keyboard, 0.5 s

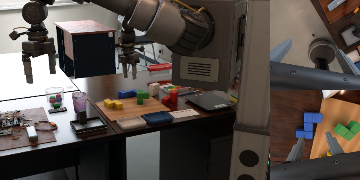R -31 502 1715, 6 100 -4, 74 -7 -67, 52. L -319 318 1114, 0 100 0, 41 0 91, 110. Base. Camera 621, 0 32 95, 100 1 0

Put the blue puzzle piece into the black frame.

R> a2 f44 w12 i2 e13 j2
